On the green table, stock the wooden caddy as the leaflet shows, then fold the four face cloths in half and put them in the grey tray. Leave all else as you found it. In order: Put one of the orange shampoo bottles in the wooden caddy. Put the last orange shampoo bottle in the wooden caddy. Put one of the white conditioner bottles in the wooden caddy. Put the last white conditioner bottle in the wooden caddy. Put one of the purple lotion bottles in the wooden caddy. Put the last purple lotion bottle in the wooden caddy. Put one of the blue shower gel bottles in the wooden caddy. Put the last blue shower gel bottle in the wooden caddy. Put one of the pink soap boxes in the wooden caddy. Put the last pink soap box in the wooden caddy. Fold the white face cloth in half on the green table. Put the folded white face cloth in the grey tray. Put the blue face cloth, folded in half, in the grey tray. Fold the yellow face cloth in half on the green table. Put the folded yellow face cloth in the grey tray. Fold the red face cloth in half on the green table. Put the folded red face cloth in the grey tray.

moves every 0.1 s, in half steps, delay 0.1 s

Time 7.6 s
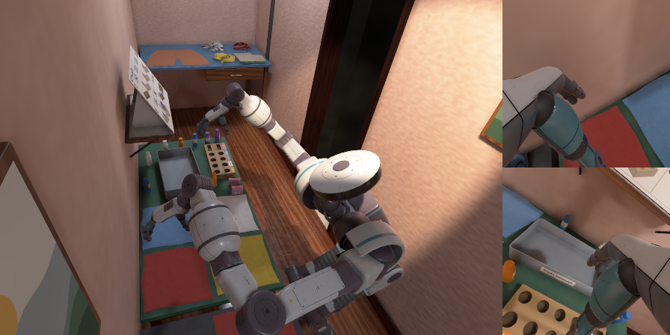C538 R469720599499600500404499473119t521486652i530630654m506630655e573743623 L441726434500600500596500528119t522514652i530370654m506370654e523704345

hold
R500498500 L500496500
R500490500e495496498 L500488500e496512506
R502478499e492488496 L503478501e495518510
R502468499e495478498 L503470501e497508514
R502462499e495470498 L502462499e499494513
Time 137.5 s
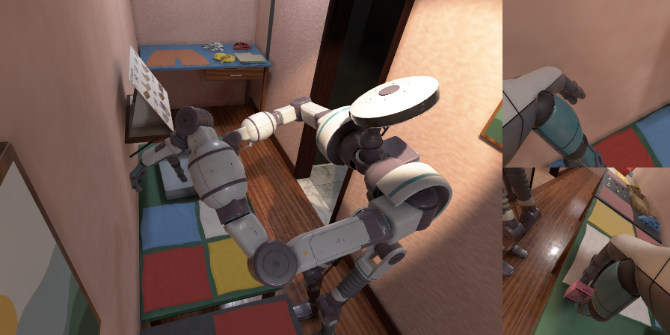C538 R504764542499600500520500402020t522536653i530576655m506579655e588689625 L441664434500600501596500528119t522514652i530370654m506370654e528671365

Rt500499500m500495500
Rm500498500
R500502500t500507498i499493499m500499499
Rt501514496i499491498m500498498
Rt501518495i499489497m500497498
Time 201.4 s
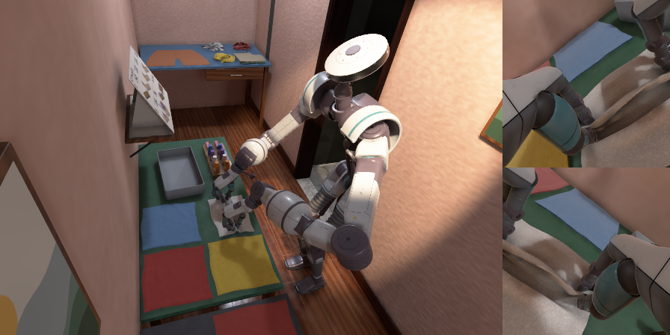C538 R486770526499600499407499464003t521540653i530562655m506566653e548754639 L500770481499600500598501519002t522462653i529439654m506441653e596692396

R498474502 L500474498i499520491
R500460502m501492496e480488496 L500458498
R498450502e475486493 L500450498t503470490
R494440501e470484488 L496442497m500508496
R494436501 L495438497t503469489
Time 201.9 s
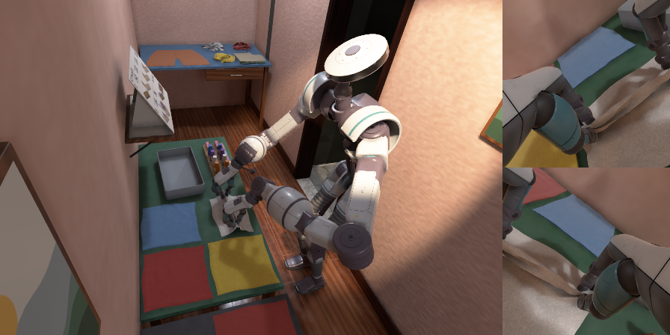C538 R486762526498600499407498464003t520541653i530562655m506565653e544752638 L500762481498600500598502520001t522463653i530440654m506441653e596687395

R492434500 L493434496m501508496
R490434500 L491434496t503468489e493466494
R487432501 L489434496e491464496
R485434503 L487434495e490468498
R485438501 L486438497e490472498
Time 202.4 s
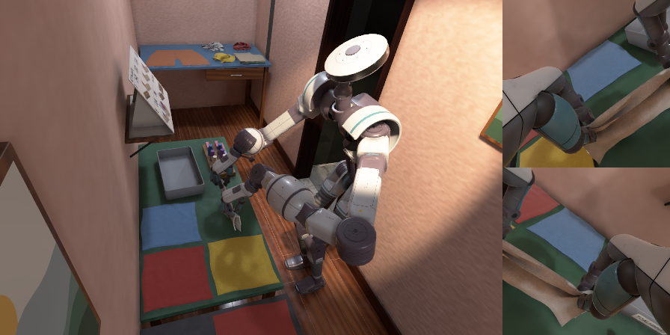C538 R483744526499600499407498464003t521541653i530562655m506565653e536748632 L498744480498600500598502520001t522462653i530440654m506441653e595679393

R487444501 L487444495e492474498
R487452501 L489452496e494478499
R492462500 L493462496e494482499
R494474501 L495476497
R495484503 L497484495
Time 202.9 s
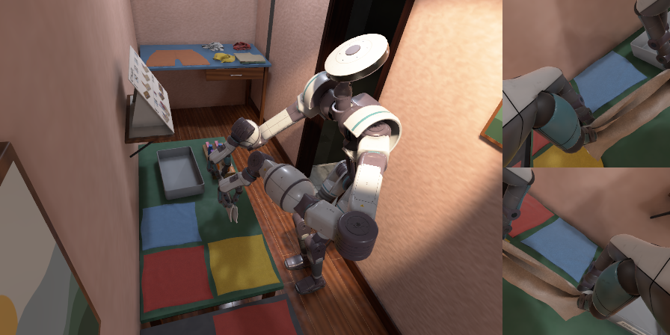C538 R481729525499600499407498464003t521541653i530563655m506565653e527742626 L495729480499600500598501520001t522462653i530439654m506441653e593672393

hold
R498498502
hold
hold
L498500498
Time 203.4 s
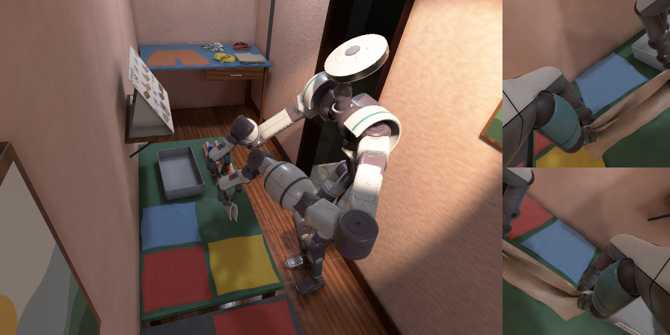C538 R480728525499600499407499464003t521541653i530563655m506565653e526742626 L494728480499600500598501519001t522462653i530439654m506441653e593672393

hold
hold
hold
L501502496
hold
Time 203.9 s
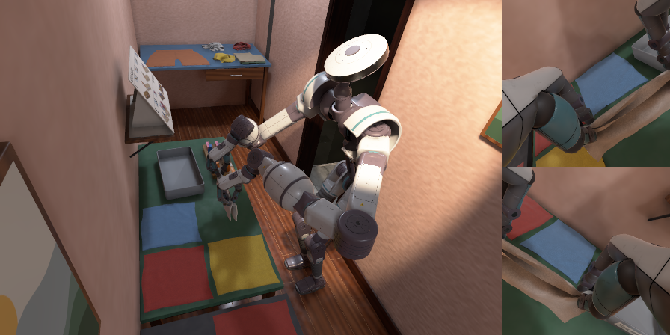C538 R480728525499600499407499464003t521541653i530563655m506565653e526742626 L494727480499600500598501519001t522462653i530439654m506441653e592672393

hold
hold
hold
hold
hold
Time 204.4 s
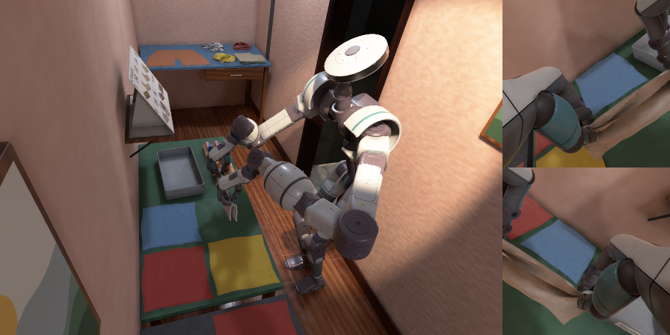C538 R480728525499600499407499464003t521541653i530563655m506565653e526742626 L494728480499600500598501519001t522462653i530439654m506441653e592672393

hold
hold
hold
hold
hold
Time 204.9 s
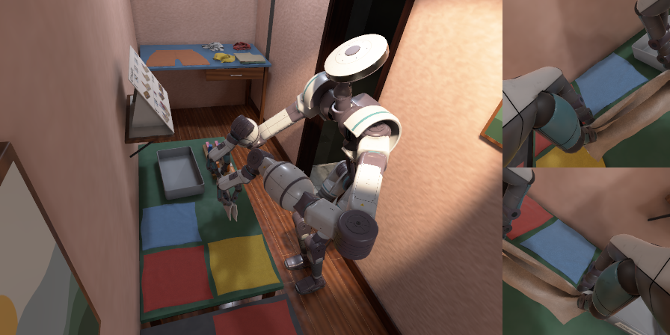C538 R480728525499600499407499464003t521541653i530563655m506565653e526742626 L494728480499600500598501519001t522462653i530439654m506441653e592672393

hold
hold
R494500507 L498500502
R491498512 L494500507
R485498521 L487498516
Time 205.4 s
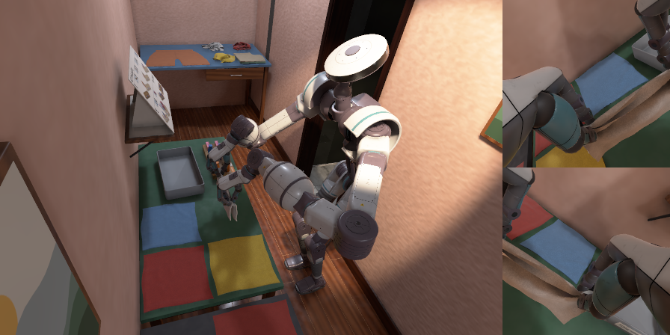C538 R480728526499600499407499464003t521541653i530563655m506565653e526742626 L494727480499600500598501520001t522462653i530439654m506441653e592672393

R477496530 L481496525
R469494541500498500500 L472494537500498500500
R461492549 L466492546e441500531
R457492559500498500500 L460492553e433498537
R453490562 L457490559498498500500e428498542
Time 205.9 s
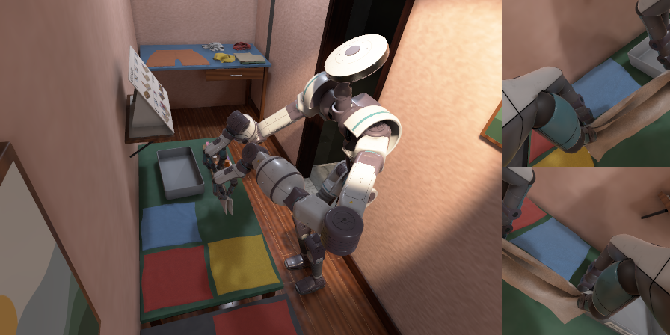C538 R474726534499600499407499463003t521541653i530563655m506565653e526740633 L488726488499600500598501521001t522462653i530439654m506441653e581673398

R452492566500498500500 L455490560
R452490566 L455490560
R452492564500498500500 L457490561500498500500
R452490564 L457490561e439498551
R454492566 L457492561500498502500e440494553
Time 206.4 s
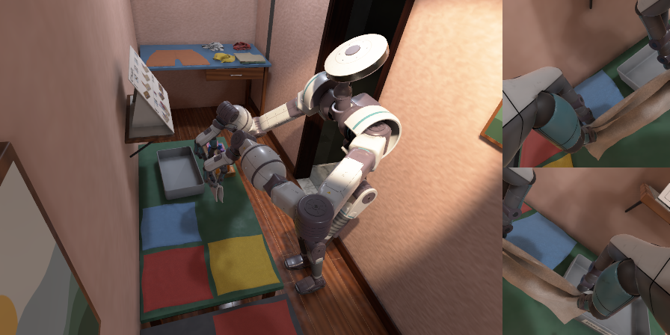C538 R461723550499600499408499462003t521541653i530563655m506565653e527735646 L476723505499600500598501522001t522462653i530439654m506441653e563674411

R455494568 L456494562e442498553
R457500569500498500500e509480553 L460498563e444502556
R457500569e512478551 L462498566e447502559
R459500571 L462500566500498502500e449502561
R459504571 L464504566e453504562
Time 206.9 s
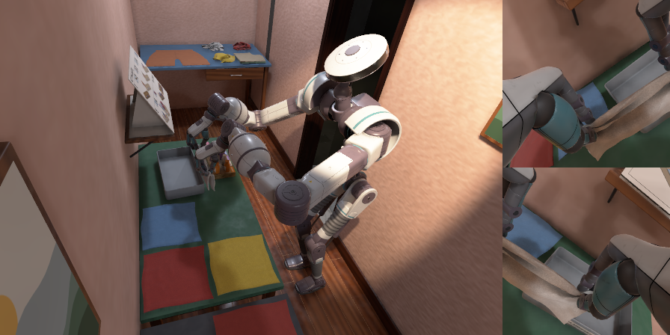C538 R450722567500600499408499460003t521541653i530563655m506565653e529730658 L465721522499600500597501523001t522462653i530439654m506441653e547673426

R461504570500498502500 L464506566e454504564
R459502571 L462502566500498500500e458500565
R461504572 L464504566e460502565
R459504569 L464504566e462502566
R462516566 L465516562e467508563
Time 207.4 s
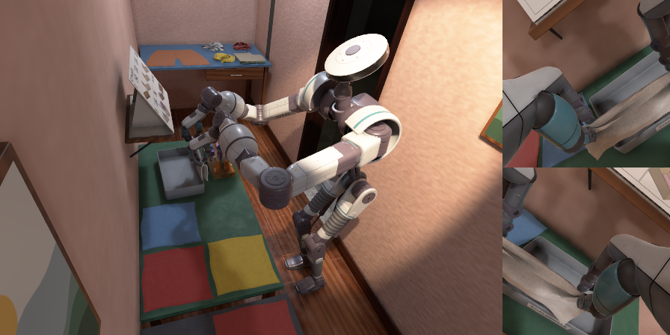C538 R439723587499600499409498460003t521541653i530563655m506565653e534725669 L454722542499600500597501525001t522462653i530440654m506441653e533673447

R465526560500498500500 L466526554e474512558
R472538547 L475538542
R481546533 L484546527
R488550518 L491548514
R491542512 L493542507
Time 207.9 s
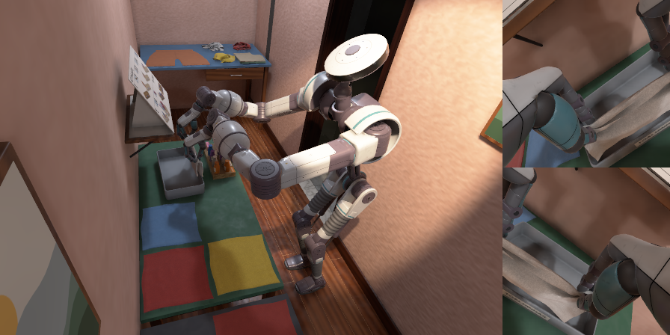C538 R432731598500600498409499459003t521541653i530563655m506565653e538725673 L448730553500600500597501525001t522462653i530440654m506441653e529677457

R494536509 L495536503
R496528507 L495530503e501510504
R497518505 L496518501
R497512505 L498510500
R499508504 L500508498
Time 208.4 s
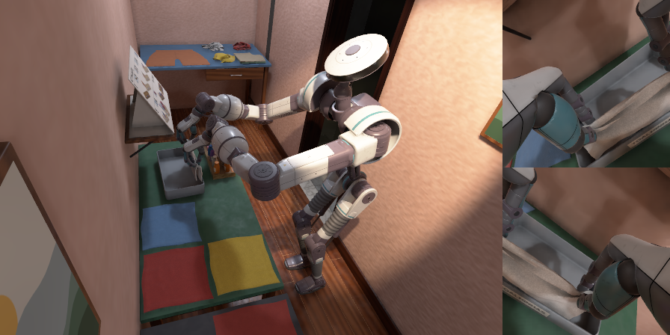C538 R430739600499600498409499459003t521541653i530563655m506565653e541727674 L446738555499600500597501525001t522462653i530440654m506441653e529681460

L500504498
hold
hold
hold
hold
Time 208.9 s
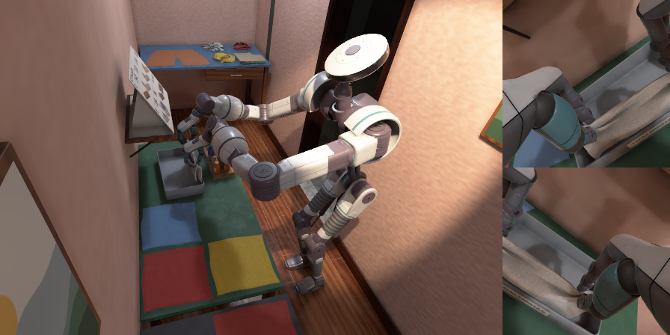C538 R430739600499600499409499459003t521541653i530563655m506565653e541727674 L446738555499600500597501525001t522462653i530440654m506441653e529682460

hold
hold
R498506502 L498506498
R496512501 L496512497
R492520500 L495520497
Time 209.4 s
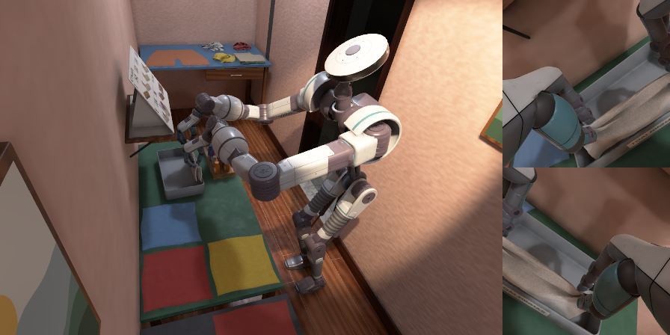C538 R430740600499600499409498459003t521541653i530563655m506565653e541727674 L446739555499600500597501525001t522462653i530440654m506441653e529682460

R488526500 L491526496
R482532498 L483534492
R476536497 L477536491
R471536494 L473534490e498510508
R469532494 L469532490e498508508
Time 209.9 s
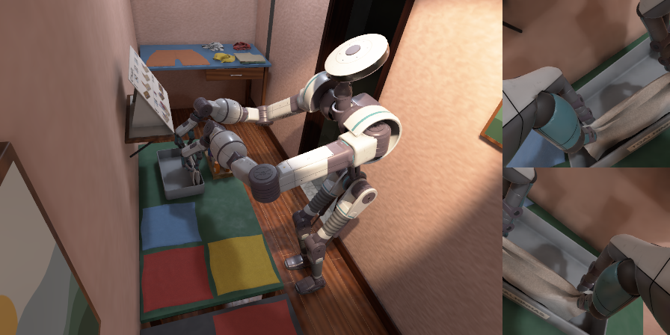C538 R426748599499600499409499459003t521541653i530563655m506565653e540730670 L441747554499600500597501525001t522462654i530440654m506441653e529686462

R471532494 L469532490e500510510
R469532494 L469532490e500512510
R469532494 L470532488e500514510
R469532494 L470534488e500514512
R467530493 L469532490
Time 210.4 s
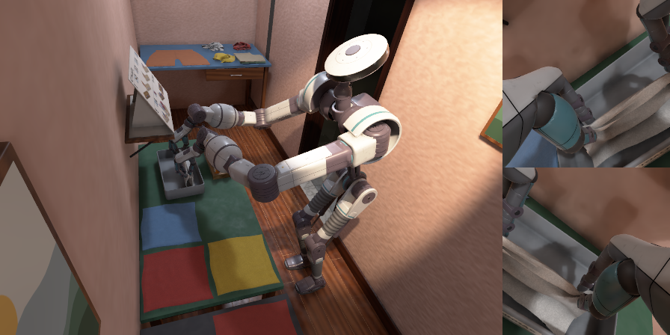C538 R419755597500600499409499459003t521541653i530563655m506565653e537732665 L434754551499600500597501525001t522462654i530440654m506441653e528688465

R467530493 L469530490
R469532494 L470530488
R469530494 L469528490
R473526494 L473528490
R476522497 L475524491
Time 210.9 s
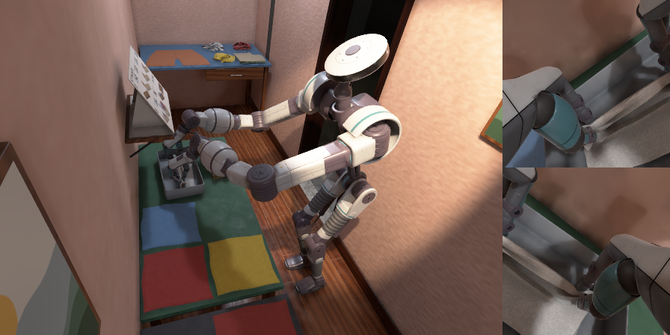C538 R410763594500600499409499459003t521541653i530563655m506565653e533733658 L426762549499600500597501525001t522462654i530440654m506441653e528691469

R480518498 L479518492
R484514499 L485514493
R488510500 L491510496
R494508501 L495506497
L498504498
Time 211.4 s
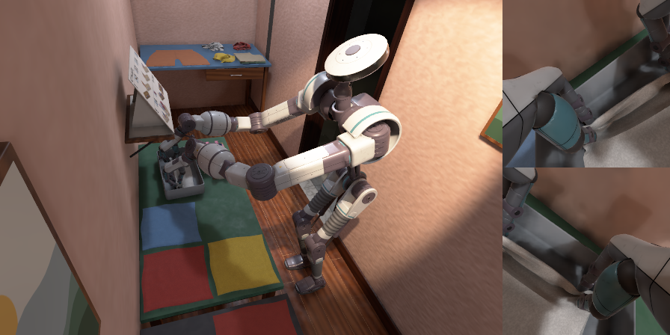C538 R405767593499600499409499459003t521541653i530563655m506565653e530733654 L421766548499600500597501525001t522462654i530440654m506441653e528693472

Le498494500
hold
hold
hold
R498502502
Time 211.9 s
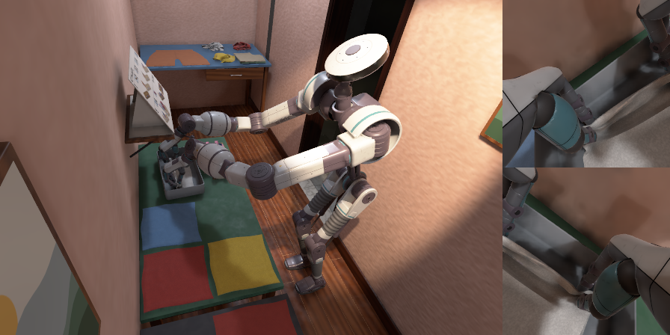C538 R405768593499600499409499459003t521541653i530563655m506565653e530733654 L421766548499600500597501525001t522462654i530440654m506441653e528693472

Rm500493497 Lt502470489i498519491
Rt503522493i499488495m500499499 Lt501478493i499509496m500500498
Rt501505498i500506500m500510501 Lt500493497i500490501m500487500
Rt501494500i500517501m500518502 Lt500504500i500480501m500483501
Rt501491500i500518500m500515501 Lt499508500i499481500m500478502
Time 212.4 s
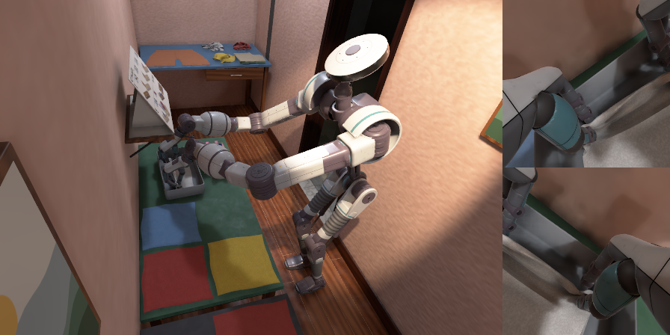C538 R405768593499600499409499459005t521541653i530565655m506568653e530733654 L421766548499600500597501525003t522460653i531435655m506436653e528693472

Rt501490500i500518498m500512500 Lt499510501i499484498m500483501
Rt500495501i500507499m500508500 L498502500t500504500i500494499m500487500
Rt500499500i500501499 Li500499500m500492500
Ri500497500
Rt500505500i499500500m500499500 Lt500496500i500499500m500499500
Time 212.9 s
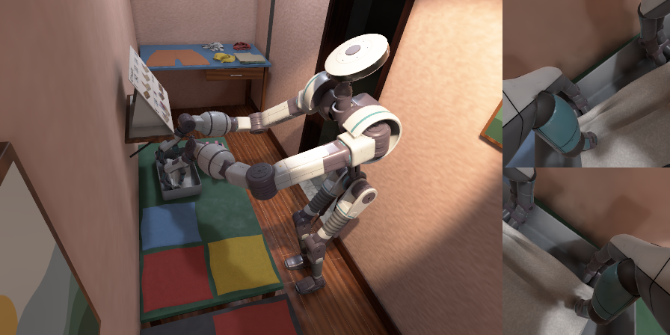C538 R405768593499600499409498459033t522532653i530585654m506587654e530733654 L421766547498600500597502525033t521468653i530415654m506413654e528693472

Rt500508499i500499500m500497500 Lt500491499i500501499m500503500
Rt500511498i500497499m500496499 Lt501487498i500505499m500505500
Ri500496499m500496499 Lt501489497i500506499m500505499
Rt500503500i500498500 Lt501494498m500504499
Rt500499500i500501500m500499500 Lt500499500i500501500
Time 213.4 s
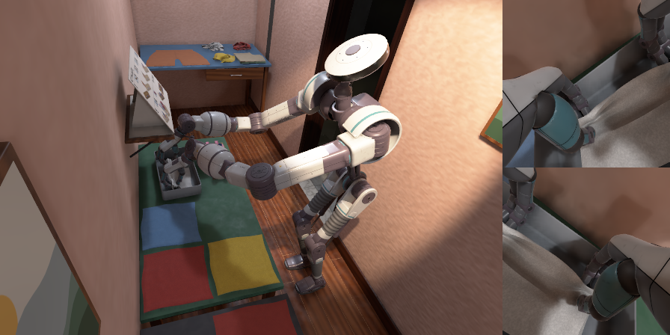C538 R405768593499600499409499459018t522543651i530581653m506583654e530733654 L420767547499600500597501525015t522455650i530420653m506417654e528693472

Rt500497501 Lt499504502i500498501m500500501
Ri500501501 Lt499505502
R500498500t500497501i500501501 L500498500
R498494500 L498494500m500501500
R498488502 L498488500
R498482500m500500501 L498482500t500502501i500499500
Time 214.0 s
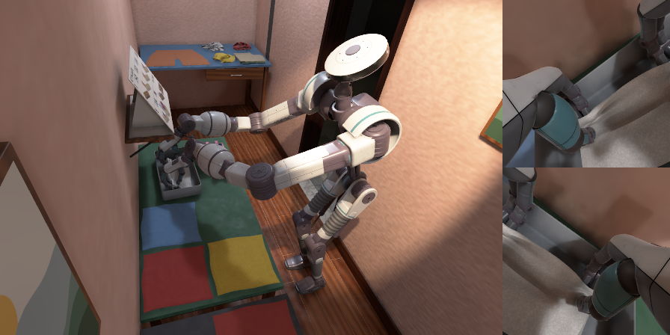C538 R405767593499600499409499459022t522539653i530583655m506582654e530733654 L420766547499600500597501525020t522459652i530419654m506417654e528693472

R498476500t500499500 L498476500
R500470500 L500470500
R504470503 L504470501t500507500i500499500m500499500
R505470503t500494500m500501500 L508470502
R506472501 L508474502m500499500
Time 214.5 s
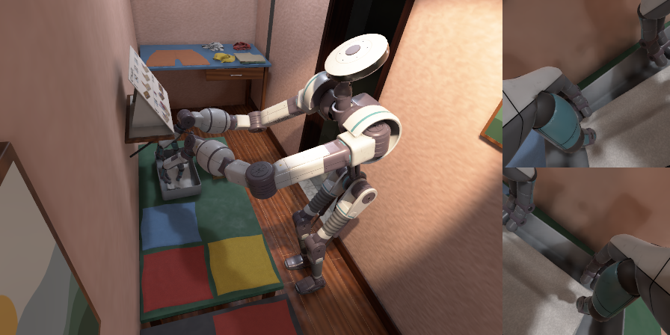C538 R405761593499600499409499459024t521538653i530583655m506582655e529731655 L420759547499600500597501525024t521462653i530418654m506418654e527690471

R506474501 L506476501e495482493
R506482501 L504482501
R502488500 L502488500
L502496500
R500500500
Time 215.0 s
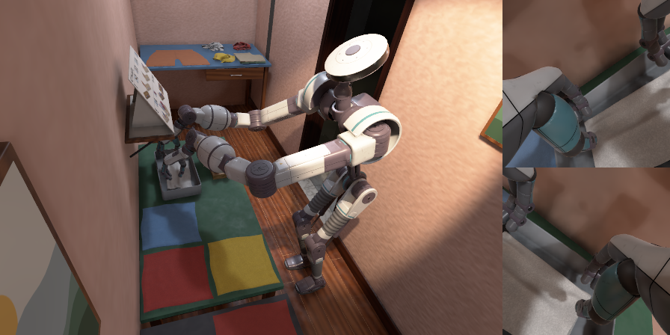C538 R406755594499600499409498459030t521532653i530583655m506583655e528729656 L422753548499600500597501525029t521467653i530417654m506417654e527687469

hold
hold
R506496501t500498500i500502500m500502500 L506496501t500502500i500498500m500498500
R514492503t500495500i500505500m500505500 L514492503t500505500i500495500m500495500
R526484503 L524484503m500495500
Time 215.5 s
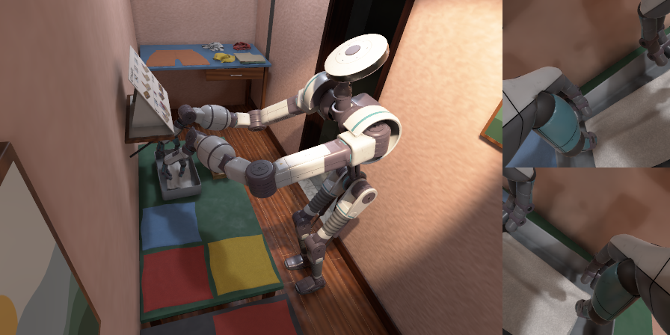C538 R407755594499600499409499459031t521532653i530583655m506584655e528729656 L422753548499600500597501525030t521468653i530417654m506417654e527686469

R536476505 L536476505
R545470507 L546470505
R552468507 L552468507e506486473
R550468506 L549468508e505484476
R542474505 L542472507e504486482
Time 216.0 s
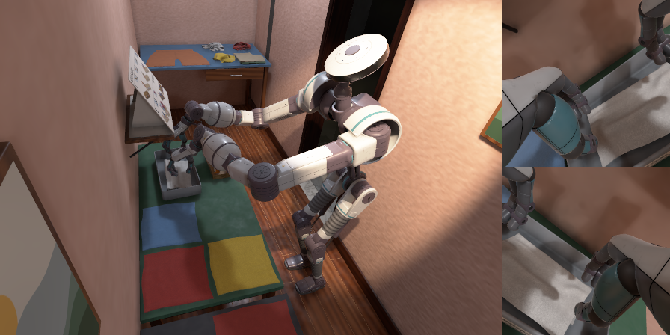C538 R418747595498600499409498459040t521528653i530588655m506588655e535729665 L434746549498600500597502525039t521472653i530412654m506412654e529684461

R527482506 L528482504
R516490503 L516490503
hold
hold
L500500500
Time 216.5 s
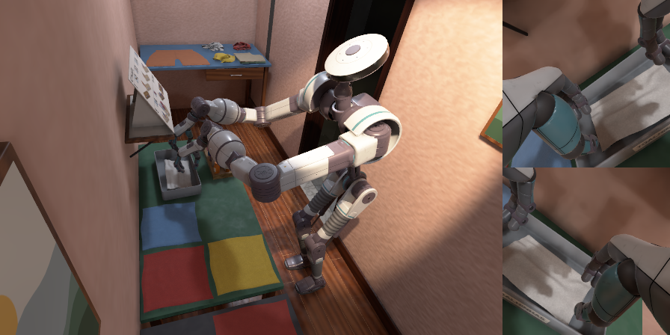C538 R424743596499600499409498459040t521528653i530588655m506588655e537729668 L440742550498600500597502525039t521472653i530412654m506412654e529683459

hold
R500498498t500498501i500502500m500502500 L500500498t500502500i500498500m500498500
R502498492t500495501i500505500m500505500 L502500492t500505500i500494500m500495500
R506500483t500494500i500507500m500507500 L504500482t500507500i500493500m500494500
R509500465m500505500 L510500463
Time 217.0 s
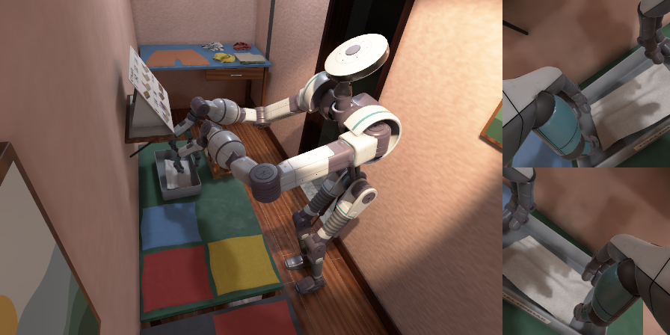C538 R424743595499600499409499459046t521524654i530591655m506592655e537729667 L440742549499600500597501525046t521475653i530408654m506408654e529683459

R513500448502502500500 L513502446e520496451
R518498430 L515500429m500499500e527494438
R523500419500502500500 L517500420500502500500e535496432
R522500415 L520500414e542496427
R522500413500502500500 L520500412500502500500e546494428
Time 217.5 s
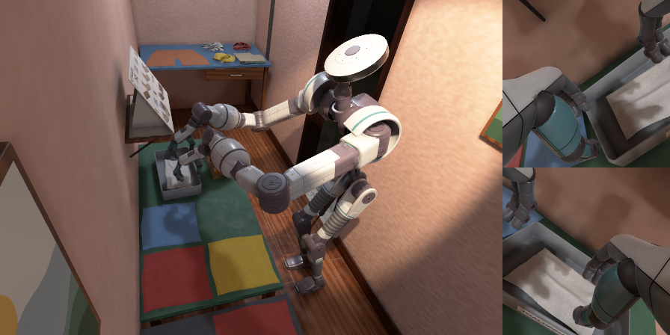C538 R429743578499600499408499460053t521521653i530595655m506595655e534733660 L444742532498600500597502524054t521479653i530405654m506405654e536682445

R522500413 L520502412500502498500e547494432
R522504413 L518504414500502498500e546496434
R518506414500502500500 L514506413e547496438
R514510413 L510510412500502500500e549498443
R510510412 L508512414e550496447
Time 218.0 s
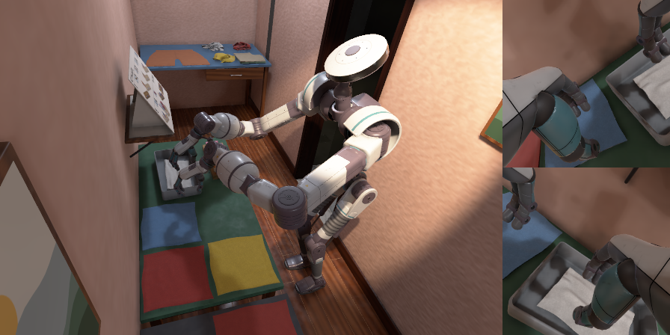C538 R434744555499600499408499462054t521521653i530595655m506595655e529737645 L448743508498600500597502522054t521479653i530405654m506405654e548681427

R510518412500502500500 L508520414e547500452
R506520413 L504520413500502498500e546500456
R503524415 L499522414e545500460
R503522417 L499522416e542500464
R504520421500502500500 L500522422e539500467
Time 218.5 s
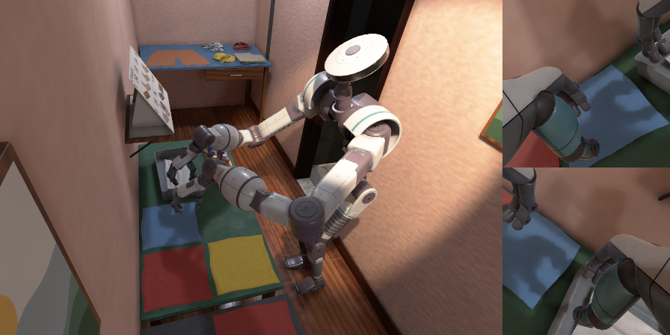C538 R436749531499600499407499463054t521521653i530595655m506595655e526740627 L449748485499600500598501521054t521479653i530405654m506405654e561681414

R504518431 L502520431500502500500e534502472
R502514441 L500514441e529500477
R501512453 L501514453e524500484
R501510465 L501510464
R503506476 L499506477
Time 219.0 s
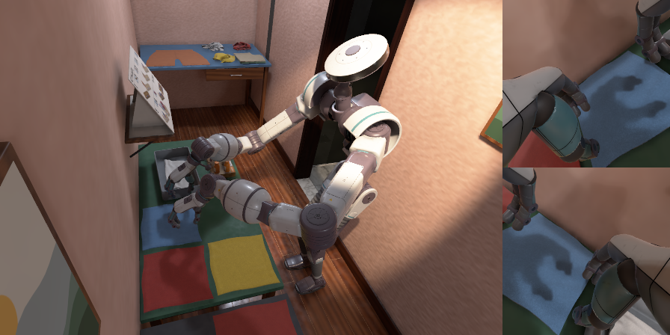C538 R436753515499600499407499464054t521521653i530595655m506595655e524741613 L450753468499600500598501520054t521479653i530405654m506405654e569681407

R503508486 L499506485
R499502494 L499500494
hold
hold
hold
L500500500
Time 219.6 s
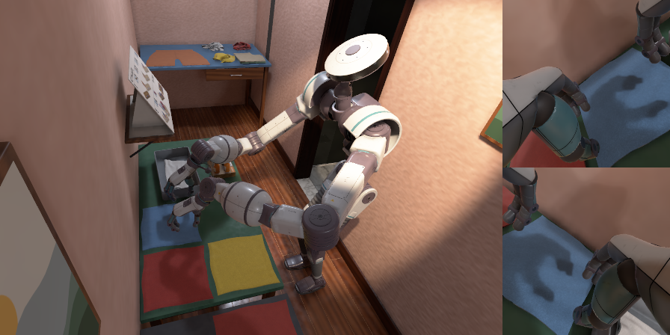C538 R437754512499600499407499464054t521521653i530595655m506595655e524741610 L450754466499600500598501520054t521479653i530405654m506405654e571681406

Re487488516
Re476474530
Re473468533
hold
R502500500500502500500
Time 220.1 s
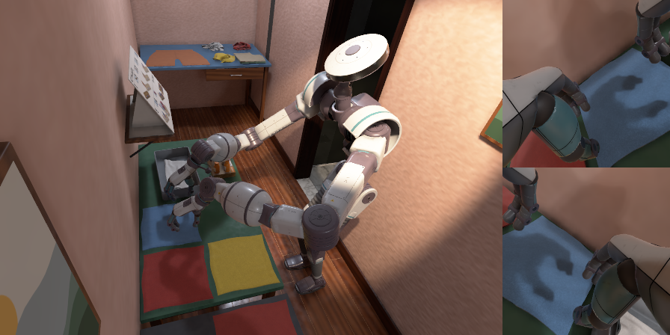C538 R436754512499600499407499464054t521521653i530595655m506595655e520737615 L450753466499600500598501520054t521479653i530405654m506405654e571681406

Re497498504
R500500500500500500500
hold
hold
R494504499 L494504499
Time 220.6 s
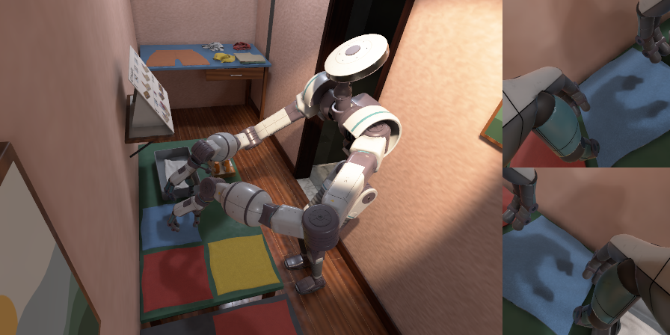C538 R437754512499600499407499464054t521521653i530595655m506595655e519736616 L450754466499600500598501520054t521479653i530405654m506405654e571681406

R489508496 L487508495
R477516491 L475516493
R468522489 L465522491
R461528490 L457528489e475508521
R457530489 L454530486e473508523
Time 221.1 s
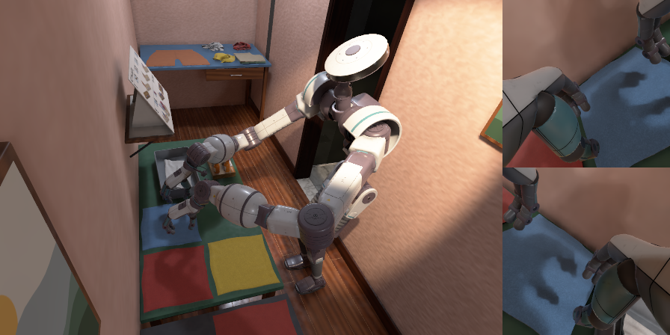C538 R431758510499600499407499464054t521521653i530595655m506595655e518735613 L444757464499600500598501520054t521479653i530405654m506405654e568683409

R463528490 L459530490e477512522
R473528492 L471532492e482516519
R483526494 L483528494e491514513
R493522496 L493526496e496512507
R498516500 L498518500
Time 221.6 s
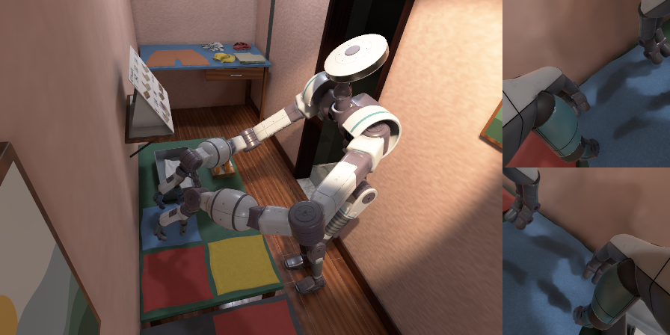C538 R423766508499600500407499464054t521521653i530595655m506595655e517734608 L435765461499600500598501520054t521479653i530405654m506405654e562686414

R500510500 L500512500
hold
R500502500
hold
hold
R500502500 L500502500
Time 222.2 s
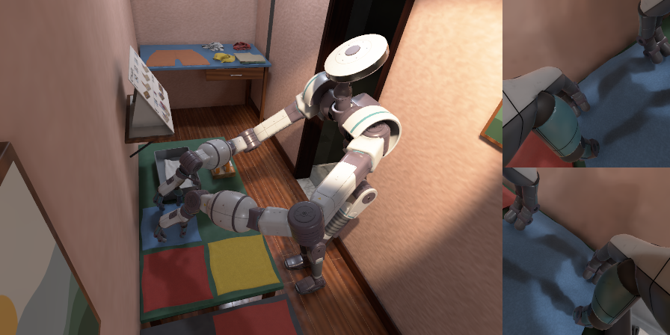C538 R423768508499600499407499464054t521521653i530595655m506595655e517735608 L435768461499600500598501520054t521479653i530405654m506405654e562687415

R500504500 L500504500
R500508500 L500508500
R500510500 L500510500
R500512500 L500512500
R500510500 L500512500
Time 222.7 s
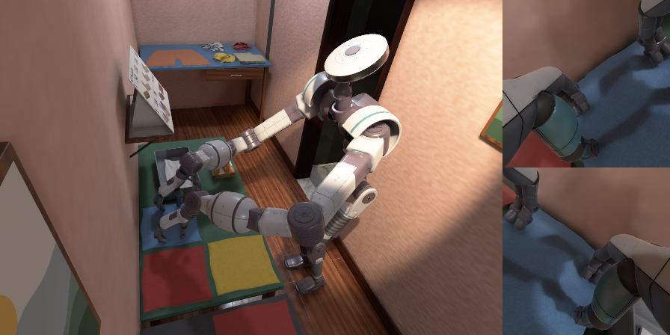C538 R423770508499600499407499464054t521521653i530595655m506595655e518735608 L435769461499600500598501520054t521479653i530405654m506405654e562688415

R500508500 L500510500
R500508500 L500510500
R500508500t501499500 L500510500t501500500
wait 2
Rm500499500 Lt501499501i500500501
Rt501501501i500498500m500498500 Li500501501m500501501
Rt500504500i500495500m500495500 Lt501495500i500504500m500504500
L500508500t501495500i500506500m500505500
